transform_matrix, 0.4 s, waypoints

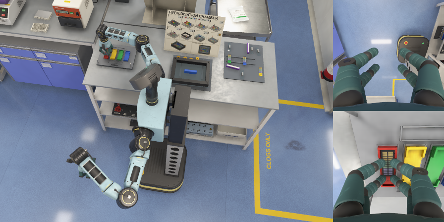R 500 -553 42, 0 0 -100, -100 -2 0, 7, tips 19 -13 131, 19 11 131, -19 11 131, -19 -13 131. L 339 369 161, 0 0 -100, 0 -100 0, 38, tips 19 27 131, 19 -27 131, -19 -27 131, -19 27 131. Base. Camera -109 757 1660, 5 -48 -88, -99 -15 3
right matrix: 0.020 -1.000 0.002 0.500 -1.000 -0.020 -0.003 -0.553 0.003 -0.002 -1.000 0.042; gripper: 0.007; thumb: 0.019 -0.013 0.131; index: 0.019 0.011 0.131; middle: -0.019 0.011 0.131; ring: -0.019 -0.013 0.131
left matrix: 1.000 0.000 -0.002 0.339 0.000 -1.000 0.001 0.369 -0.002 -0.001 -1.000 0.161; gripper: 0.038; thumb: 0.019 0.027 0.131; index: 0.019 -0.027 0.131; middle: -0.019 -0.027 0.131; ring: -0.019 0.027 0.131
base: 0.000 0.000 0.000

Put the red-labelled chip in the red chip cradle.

right matrix: 0.020 -1.000 0.002 0.500 -1.000 -0.020 -0.004 -0.552 0.004 -0.002 -1.000 0.041; gripper: 0.016; thumb: 0.019 -0.016 0.131; index: 0.019 0.016 0.131; middle: -0.019 0.016 0.131; ring: -0.019 -0.016 0.131
left matrix: 1.000 0.000 -0.001 0.338 0.000 -1.000 0.001 0.369 -0.001 -0.001 -1.000 0.162; gripper: 0.037; thumb: 0.019 0.028 0.131; ring: -0.019 0.028 0.131
